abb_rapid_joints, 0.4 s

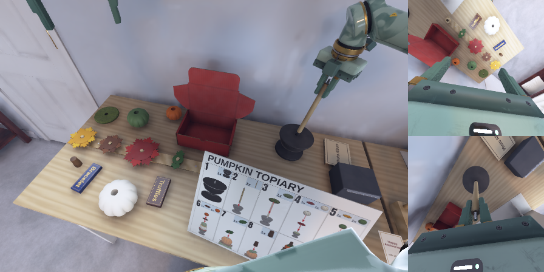R joints 90 65 -89 72 -125 106 42, 489 -505 1096, 0 0 -100, -93 -37 0, 15. L joints 119 6 -98 43 162 -134 88, 554 96 1336, 0 0 -100, 0 100 0, 110. Torso joints 441. Base. Head -15 50. Camera 110 -20 1474, 61 -16 -77, -26 -97 0
T_ROB_R: MoveAbsJ [90.4,65.0,-89.2,72.3,-124.7,106.5,42.0], vmax, fine, tool0;
T_ROB_R: g_MoveTo 15.2;
T_ROB_L: MoveAbsJ [119.3,6.0,-97.7,43.1,161.6,-134.3,88.2], vmax, fine, tool0;
T_ROB_L: g_MoveTo 110.0;
Set_torso [441.3];
Set_base [0.0,0.0,0.0];
Set_head [-15.0,50.4];

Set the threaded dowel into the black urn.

T_ROB_R: MoveAbsJ [86.1,65.0,-82.8,72.4,-128.0,109.0,92.5], vmax, fine, tool0;
T_ROB_R: g_MoveTo 6.8;
T_ROB_L: MoveAbsJ [119.3,6.2,-97.7,43.5,161.6,-134.2,88.4], vmax, fine, tool0;
Set_base [0.0,-0.1,0.0];
